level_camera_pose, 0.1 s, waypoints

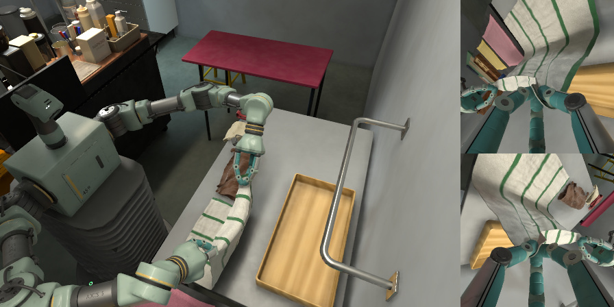R -92 761 357, 35 71 61, 22 -70 68, 0, tips 0 -7 148, 1 7 146, -8 3 148. L 13 761 590, -22 71 -67, 36 70 62, 0, tips 0 9 148, 5 -6 149, -5 -4 148. Base. Camera 1769, -3 73 68, 100 4 0
R477690339535571561522430568000t500500500i500500500m500500500 L503690398478571433536570562000t500500500i500500500m500500500 B500500500

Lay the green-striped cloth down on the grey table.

R477697339535570562522430567007t500515492i487486489m520490487 L503697398477570433535570562012t500482490i479515485m518511487
